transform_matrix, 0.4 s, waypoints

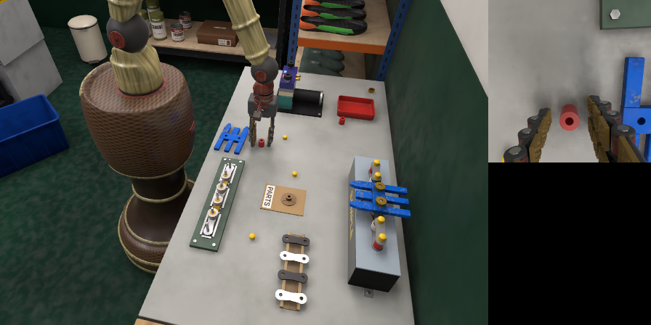R 482 -86 829, 0 0 -100, -100 6 0, 43. Base. Camera 562 -970 1623, -11 69 -72, 99 16 0
matrix: -0.064 -0.998 0.001 0.482 -0.998 0.064 -0.003 -0.086 0.003 -0.001 -1.000 0.829; gripper: 0.043
base: 0.000 0.000 0.000

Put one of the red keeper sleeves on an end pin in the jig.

matrix: -0.064 -0.998 0.003 0.482 -0.998 0.064 -0.005 -0.085 0.005 -0.003 -1.000 0.827; gripper: 0.003
